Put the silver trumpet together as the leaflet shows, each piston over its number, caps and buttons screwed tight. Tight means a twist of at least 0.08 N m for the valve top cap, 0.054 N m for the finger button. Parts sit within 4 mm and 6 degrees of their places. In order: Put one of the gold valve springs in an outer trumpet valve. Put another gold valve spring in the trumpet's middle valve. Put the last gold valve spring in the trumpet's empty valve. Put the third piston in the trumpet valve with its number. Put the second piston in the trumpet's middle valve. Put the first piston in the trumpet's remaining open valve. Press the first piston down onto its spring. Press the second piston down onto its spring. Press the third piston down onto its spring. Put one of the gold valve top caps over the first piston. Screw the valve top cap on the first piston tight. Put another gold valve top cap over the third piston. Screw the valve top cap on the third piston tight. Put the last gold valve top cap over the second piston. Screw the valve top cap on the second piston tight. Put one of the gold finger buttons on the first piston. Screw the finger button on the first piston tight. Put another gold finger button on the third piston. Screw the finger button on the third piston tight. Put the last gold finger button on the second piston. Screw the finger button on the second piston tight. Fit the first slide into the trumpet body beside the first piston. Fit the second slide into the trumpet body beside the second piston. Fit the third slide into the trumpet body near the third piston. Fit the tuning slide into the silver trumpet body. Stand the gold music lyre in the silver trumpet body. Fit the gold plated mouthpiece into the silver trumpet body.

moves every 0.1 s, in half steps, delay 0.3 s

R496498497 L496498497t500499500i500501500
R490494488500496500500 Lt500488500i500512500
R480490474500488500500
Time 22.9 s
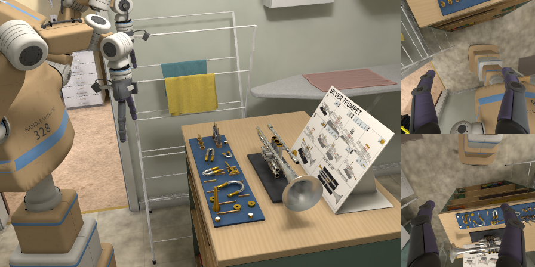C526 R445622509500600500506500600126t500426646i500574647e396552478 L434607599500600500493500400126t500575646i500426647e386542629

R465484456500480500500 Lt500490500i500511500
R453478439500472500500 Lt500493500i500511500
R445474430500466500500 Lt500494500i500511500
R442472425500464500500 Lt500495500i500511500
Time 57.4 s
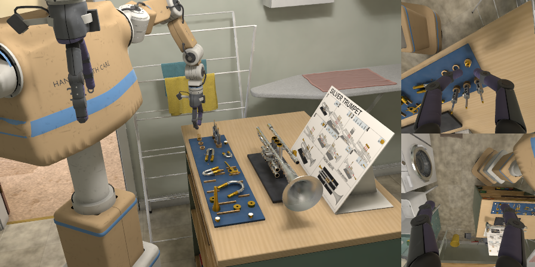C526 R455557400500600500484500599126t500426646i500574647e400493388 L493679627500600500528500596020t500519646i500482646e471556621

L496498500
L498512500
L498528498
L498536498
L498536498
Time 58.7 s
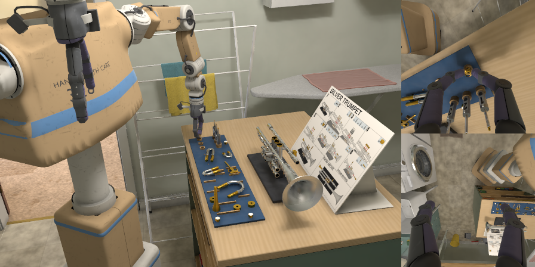C526 R454557400500600500484500599126t500426646i500574647e400493389 L492690627500600500528500596014t500516645i500485647e482565616

L498494498t500487494i500520490
L498482498t500487494i500521489
L500464496i500519491
L512448482500504500500t500489496i500517493
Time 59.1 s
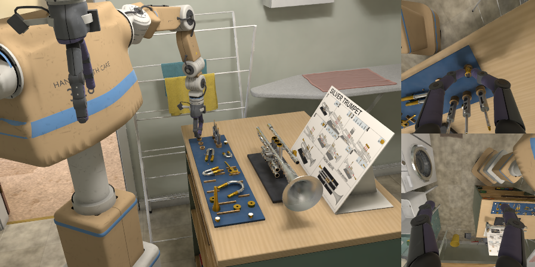C526 R455557400500600500484500599126t500426646i500574647e400493389 L493690627500600500528500596007t500513645i500489646e482565616

Re500500502 L525440464500508502500t500490496i500515493e472462512
L543438445500508502500i500515494
L557438431500508500500t500491496i500514494
L565444423500508500500
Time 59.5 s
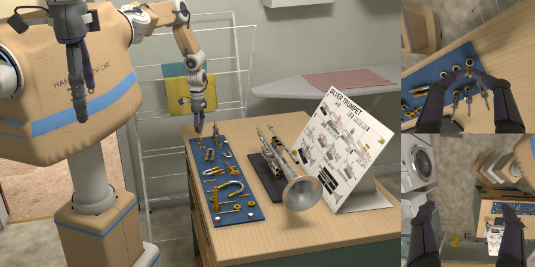C526 R454557400500600500484500599126t500426646i500574647e400493389 L497679622499600501532500595007t500512645i500489646e475558619

L569448419500510500500
L567454417500510500500t500492497i500513495
L569456415500508500500
L569458415500508502500
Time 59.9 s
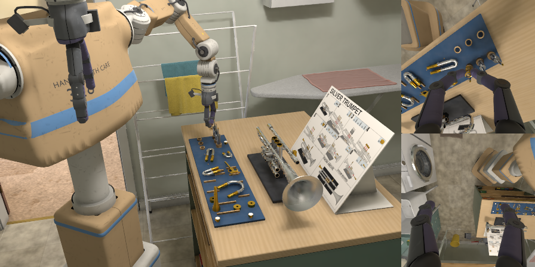C526 R455557400500600500484500599126t500426646i500574647e400493389 L509669607500600501537499593007t500512645i500489646e476556619

L569460413500508502500
L569462413500508500500
L569464415500508500500e571518447
L571466415500508500500e575510437
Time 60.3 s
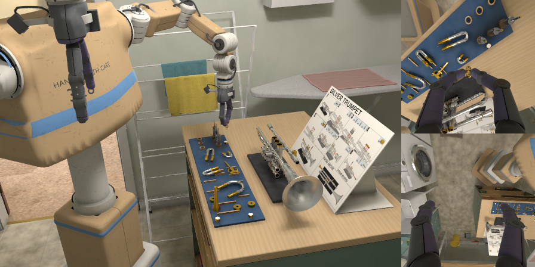C526 R455557400500600500484500599126t500426646i500574647e400493389 L525660589499600501543500590007t500513645i500489646e487561613

L569468417500508500500
L569472413500510500500e573502419
L570476409500510500500e574484405
L569480413500508498500e568474401
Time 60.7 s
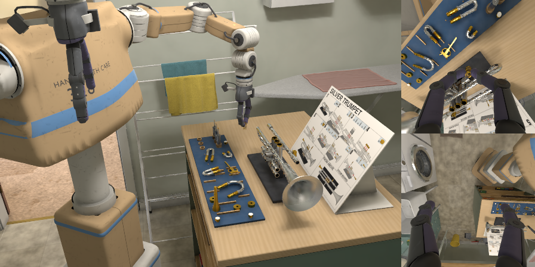C526 R455557400500600500484500599126t500426646i500574647e400493389 L540653571499600500548500588007t500513645i500489646e502563601

L569486417500510498500e558474393
L555498431500510498500e544486401
L543508447500508498500e529502416
L524514470500506498500
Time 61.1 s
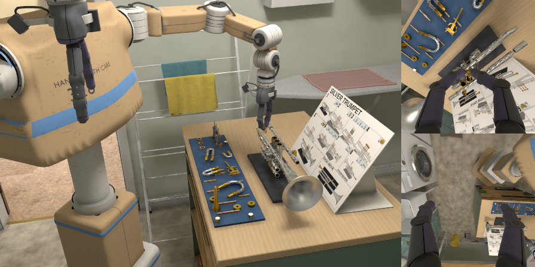C526 R455557400500600500484500599126t500426646i500574647e400493389 L558650550499600500556501583007t500513645i500489646e516559580

L510516486500504498500
L500510496500502498500
L498504498
hold
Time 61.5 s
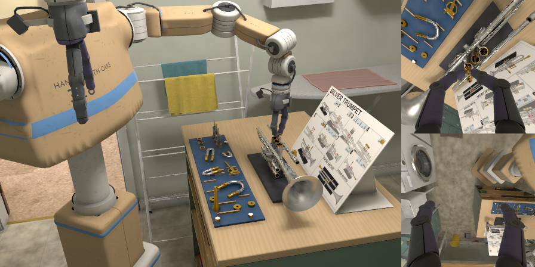C526 R455557400500600500484500599126t500426646i500574647e399493389 L563653545499600500559500581007t500513645i500489646e520560568

hold
hold
hold
hold
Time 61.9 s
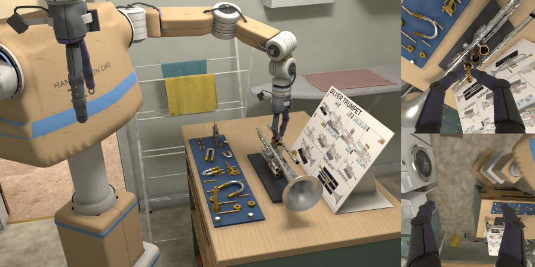C526 R455557400500600500484500599126t500426646i500574647e399493389 L563654544500600500559500581007t500513645i500489646e520561567

L494504500
L492510500
L494514500
L496514498t500494497i500509496
L496514498t500498499i500503499
L496510500t500501500i500499500
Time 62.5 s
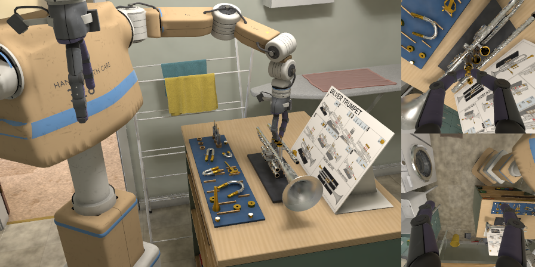C526 R455557400500600500484500599126t500426646i500574647e399493389 L563656545499600500559500581007t500513645i500489646e520562567

L496504500t500503500i500497500
Lt500504500i500496500
hold
Li500497500
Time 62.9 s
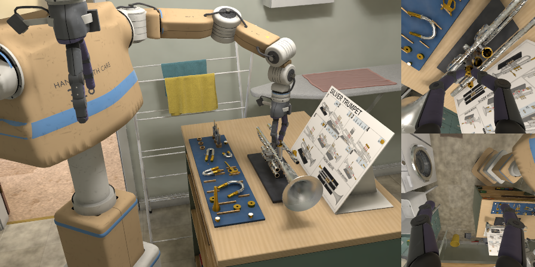C526 R455557400500600500484500599126t500426646i500574647e399493389 L563659544499600500559500581010t500514645i500487646e520564566

Lt500501500i500497500
hold
Lt500502500i500498500
L494486504500504500500t500503500i500497500
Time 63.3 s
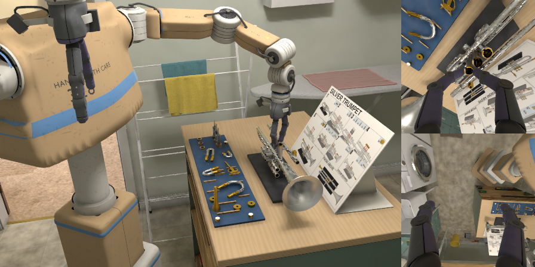C526 R455557400500600500484500599126t500426646i500574647e399493389 L563659544500600500559500581017t500517645i500484646e520564566

L490470508500508500500
L474468528500516500500
L451478557500526500500
L435490581500530500500
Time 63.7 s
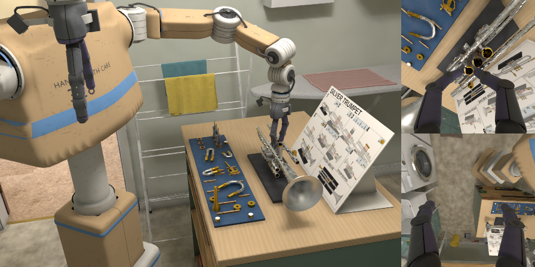C526 R455557400500600500484500599126t500426646i500574647e399493389 L563658545500600500560500580023t500520645i500481646e520562568

L429502589500528500500
L426510593500528500500
L428514591500528502500
L427516589500526502500
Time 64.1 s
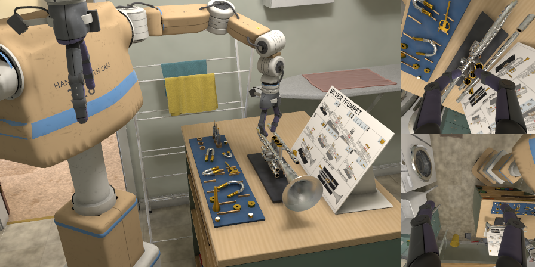C526 R454557400500600500484500599126t500426646i500574647e399493389 L552654558500600501574499567025t500521645i500479646e512559588

L427520589500526500500
L427522587500524500500
L427524589500524500500
L431528585500526500500
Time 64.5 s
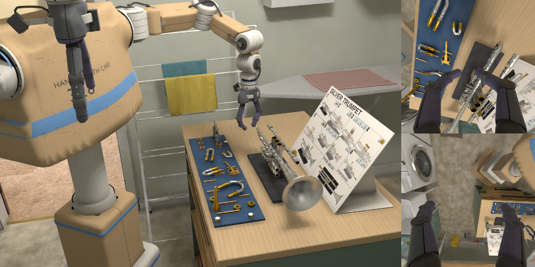C526 R455557400500600500484500599126t500426646i500574647e400493389 L537658578500600500586500551025t500521645i500479646e497560606

L433532583502528500500
L441532573502526500500
L451532561500524500500
L467528541500520500500
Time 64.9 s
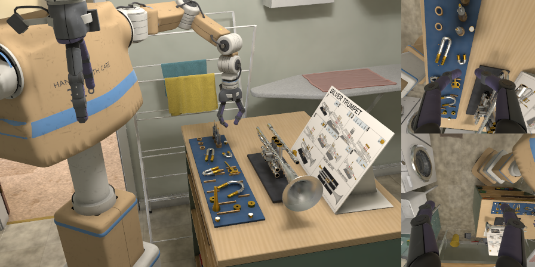C526 R454557400500600500484500599126t500426646i500574647e400493389 L520666600500600501595500531025t500521645i500479646e483560616

L482520520500514500500
L490514508
L494506502500502498500
hold
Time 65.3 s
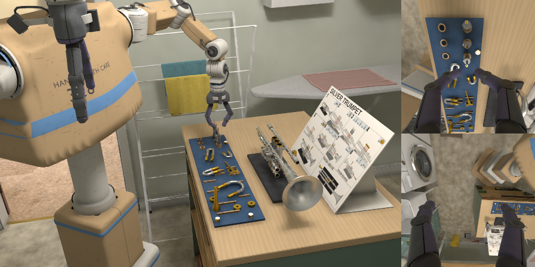C526 R454557400500600500484500599126t500426646i500574647e400493389 L513673609500600501599500516025t500521645i500479646e479560618

hold
L498498498500500500500
hold
hold
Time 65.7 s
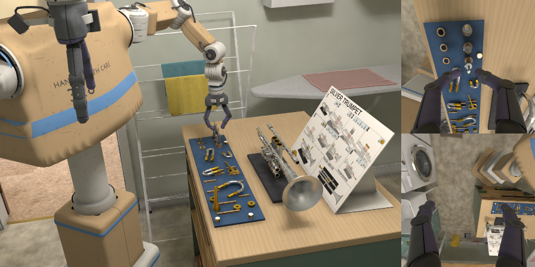C526 R455557400500600500484500599126t500426646i500574647e400493389 L513674610500600501599500515025t500521645i500479646e479560618

hold
hold
hold
hold
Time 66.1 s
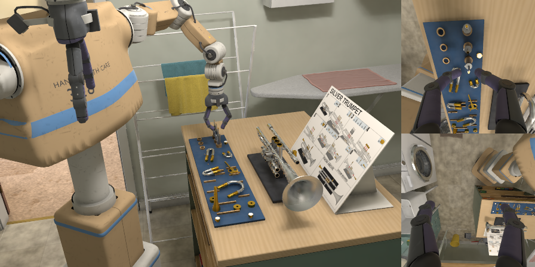C526 R454557400500600500484500599126t500426646i500574647e400493389 L513674610500600500599500515025t500521645i500479646e479560618

hold
L498496498
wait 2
L498500500
L500512500
L500526500
L500534500
L498536500
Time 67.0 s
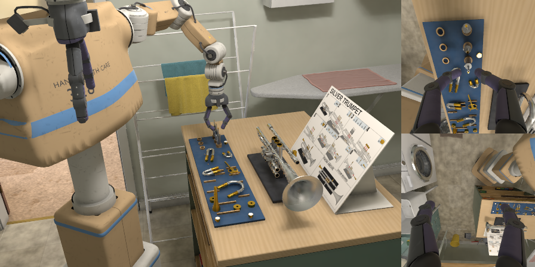C526 R454557400500600500484500599126t500426646i500574647e400493389 L513675610500600500599500515025t500521645i500479646e480561617

L496528498
L496518498t500497500i500504500
L496508500
L498504500t500497500i500504500
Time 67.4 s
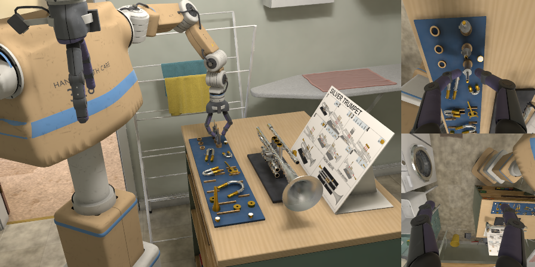C526 R455557400500600500484500599126t500426646i500574647e400493389 L514683610500600500599500515025t500521645i500479646e486564614

Lt500497501i500504500
Lt500497501i500504500
Lt500498500i500504499
Lt500491496i500514494
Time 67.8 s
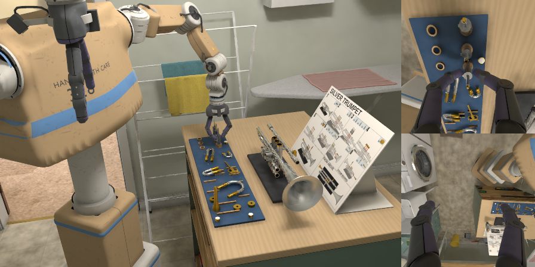C526 R454557400500600500484500599126t500426646i500574647e400493389 L513685610500600500599500515017t500517646i500484646e487565613

L498494498t500485493i500523489
L498480498t500477488i500533481
L498464498t500474485i500537476
L504454490t500473485i500537476
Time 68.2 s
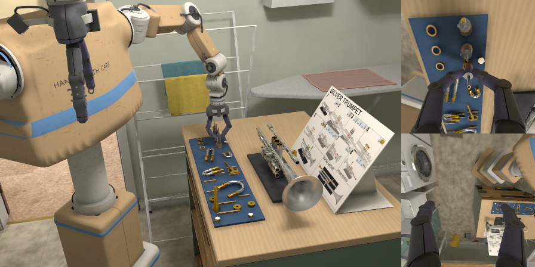C526 R455557400500600500484500599126t500426646i500574647e400493389 L514684610500600500599500515010t500514645i500487645e487565613

L514448476
L531444453
L549440433
L559442421
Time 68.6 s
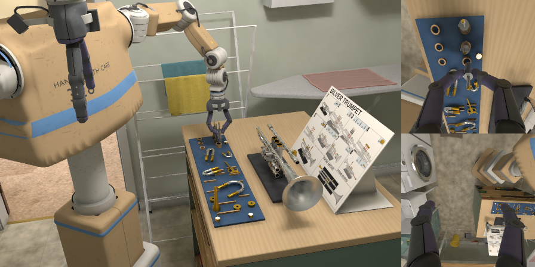C526 R454557400500600500484500599126t500426646i500574647e400493389 L515676608500600500599499515009t500514645i500488645e483561616

L561446417
L563448413
L563452413
L565454411
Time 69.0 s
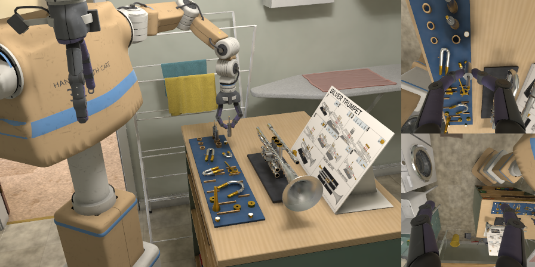C526 R455557400500600500484500599126t500426646i500574647e400493389 L529663590500600500599500515009t500513645i500488645e489561612

L565456411
L565458411
L563462411
L565464409e564480405
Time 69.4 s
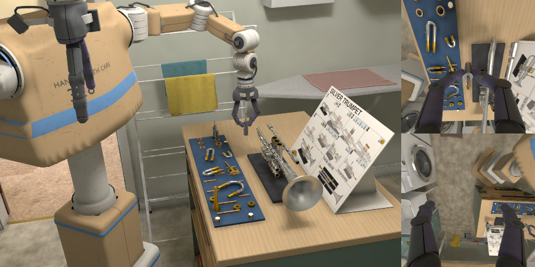C526 R455557400500600500484500599126t500426646i500574647e400493389 L542655573500600500599500515009t500513645i500488645e503561600

L561470413e556472399
L555478425e540480403
L543490439
L525500464
